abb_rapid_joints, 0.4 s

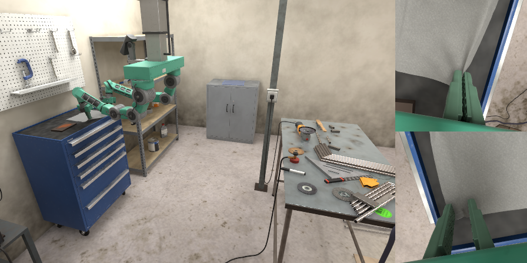R joints -6 21 57 31 144 136 49, 590 -118 91, 0 24 -97, 100 0 0, 24. L joints -7 29 43 40 139 143 45, 603 107 106, 0 -24 -97, -100 2 0, 2. Torso joints 283. Base. Camera -783 1549 774, 28 -87 -40, -95 -30 -1
T_ROB_R: MoveAbsJ [-5.7,21.0,57.2,30.7,143.6,136.0,49.1], vmax, fine, tool0;
T_ROB_R: g_MoveTo 23.9;
T_ROB_L: MoveAbsJ [-6.7,29.5,43.2,39.6,138.9,142.6,44.8], vmax, fine, tool0;
T_ROB_L: g_MoveTo 2.2;
Set_torso [283.4];
Set_base [0.0,0.0,0.0];

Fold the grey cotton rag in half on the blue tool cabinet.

T_ROB_R: MoveAbsJ [-5.7,20.7,56.1,31.3,144.5,134.6,49.9], vmax, fine, tool0;
T_ROB_R: g_MoveTo 27.0;
T_ROB_L: MoveAbsJ [-6.7,29.4,43.2,39.6,138.8,142.7,44.7], vmax, fine, tool0;
T_ROB_L: g_MoveTo 4.3;
Set_base [0.0,0.1,0.0];
